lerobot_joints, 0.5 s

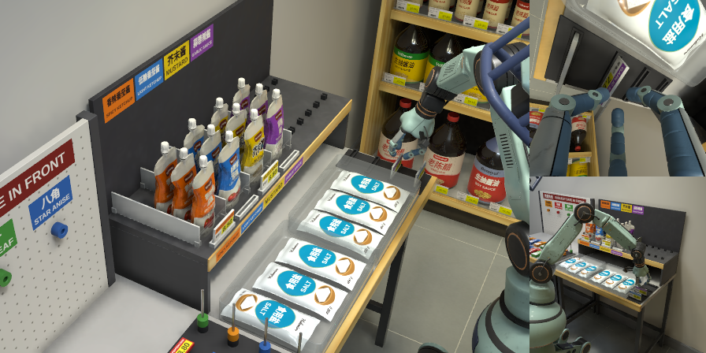R joints 50 23 100 35 42 -73, 387 -381 87, 31 -1 -95, 95 -1 31, 26, tips 0 -21 146, 18 11 147, -18 10 146. Torso joints 118. Base. Camera 9 1290 1214, 34 -72 -60, -89 -46 4
{"j1.pos": 50.2, "j2.pos": 23.1, "j3.pos": 99.8, "j4.pos": 34.5, "j5.pos": 41.8, "j6.pos": -72.6, "grip.pos": 18, "thumb_x.pos": 0.0, "thumb_y.pos": -20.9, "thumb_z.pos": 146.5, "index_x.pos": 18.2, "index_y.pos": 10.6, "index_z.pos": 146.9, "middle_x.pos": -17.8, "middle_y.pos": 10.3, "middle_z.pos": 146.2, "t1.pos": 117.9, "forward.pos": 0.0, "left.pos": 0.0, "turn_left.pos": 0.0}

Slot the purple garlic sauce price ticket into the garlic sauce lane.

{"j1.pos": 49.0, "j2.pos": 26.5, "j3.pos": 100.0, "j4.pos": 37.1, "j5.pos": 38.7, "j6.pos": -74.8, "grip.pos": 11, "thumb_x.pos": 0.0, "thumb_y.pos": -16.5, "thumb_z.pos": 145.5, "index_x.pos": 13.1, "index_y.pos": 7.0, "index_z.pos": 145.3, "middle_x.pos": -13.8, "middle_y.pos": 7.8, "middle_z.pos": 145.2, "t1.pos": 117.9, "forward.pos": 0.0, "left.pos": -0.1, "turn_left.pos": 0.0}
